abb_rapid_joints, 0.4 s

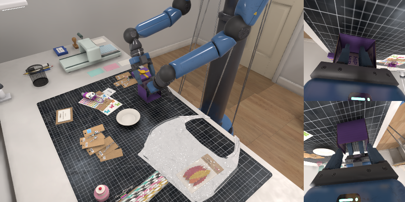R joints 7 -8 88 36 -83 -97, 387 -124 93, 6 58 -81, -99 10 0, 75. L joints -30 10 54 39 -56 -86, 388 -97 24, -6 -57 -82, 99 -11 0, 30. Torso joints 815. Base. Camera 932 541 691, -50 -57 -65, -75 66 -1
T_ROB_R: MoveAbsJ [7.3,-7.6,88.3,35.7,-83.1,-96.6], vmax, fine, tool0;
T_ROB_R: g_MoveTo 74.6;
T_ROB_L: MoveAbsJ [-29.9,10.3,54.1,39.4,-55.9,-86.3], vmax, fine, tool0;
T_ROB_L: g_MoveTo 30.2;
Set_torso [815.2];
Set_base [0.0,0.0,0.0];

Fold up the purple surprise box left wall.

T_ROB_R: MoveAbsJ [7.1,-7.6,87.8,35.6,-82.7,-96.7], vmax, fine, tool0;
T_ROB_L: MoveAbsJ [-27.3,5.3,69.0,36.1,-65.3,-81.5], vmax, fine, tool0;
